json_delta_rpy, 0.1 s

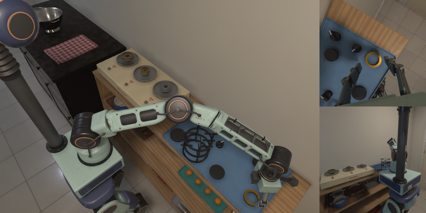R 443 -557 75, 6 -7 -100, -71 -70 1, 82. Base. Camera -72 -527 980, 43 49 -76, 75 -66 1

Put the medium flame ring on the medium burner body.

{"arm": {"position": {"x": 0.0, "y": 0.0, "z": -11.0}}}
